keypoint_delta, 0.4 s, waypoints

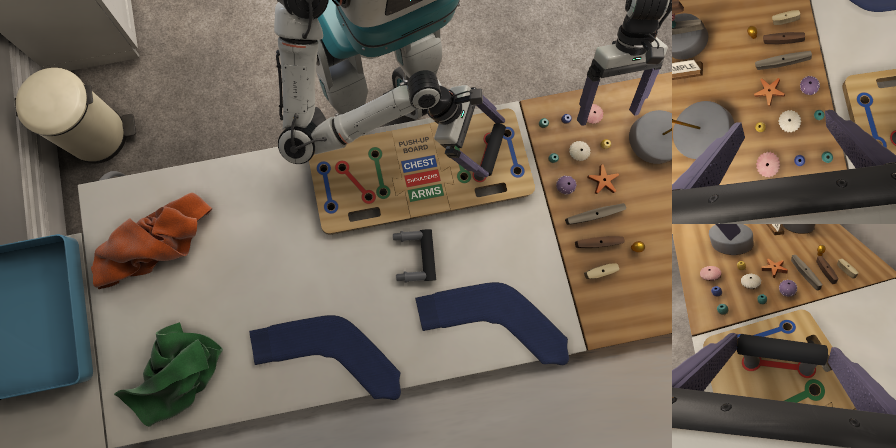R 359 1177 391, 70 67 -24, -33 0 -94, 128. L 615 1122 449, 10 84 -53, -98 -1 -20, 114. Base. Camera 1282, 0 99 17, 100 0 0

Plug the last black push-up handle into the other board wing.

R464463486502502495494502497 L500500500 B500500500
